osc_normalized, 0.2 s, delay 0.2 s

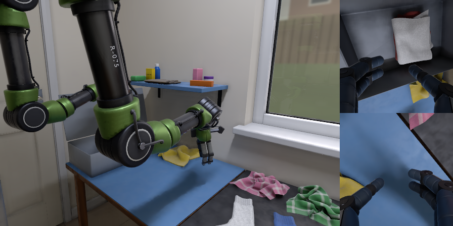R 574 -173 104, 16 -1 -99, -62 -78 -9, 40, tips 0 -29 146, 12 28 147, -12 28 147. L 539 266 166, 26 0 -97, 92 -29 25, 42, tips 0 30 146, 12 -29 147, -12 -29 147. Base. Camera -126 -588 467, 74 64 -22, 65 -76 1

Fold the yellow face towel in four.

[0.073, 0.207, -0.071, -0.017, -0.002, 0.020, 0.37, 0.000, 0.000, 0.000, 0.000, 0.000, 0.000, 0.000, 0.000, 0.000, -0.047, -0.101, 0.005, 0.032, 0.018, -0.120, 0.35, 0.000, 0.000, 0.000, 0.000, 0.000, 0.000, 0.000, 0.000, 0.000, 0.000, 0.000, 0.000]
